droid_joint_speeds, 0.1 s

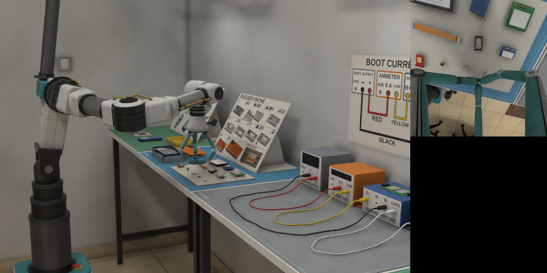R joints 83 74 -69 101 -93 98 -49, 494 -389 35, -2 0 -100, -27 -96 0, 6, tips 0 -9 166, 9 5 167, -9 4 167. Torso joints 243. Base. Camera -233 -2102 518, 40 90 -19, 91 -41 0

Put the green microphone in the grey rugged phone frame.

[0.02, -0.46, 0.00, 0.11, 0.06, 0.26, 1.62, 1.00, 0.000, 0.000, 0.000, 0.000, 0.000, 0.000, 0.000, 0.000, 0.000, 0.000, 0.000, 0.000, 0.00]
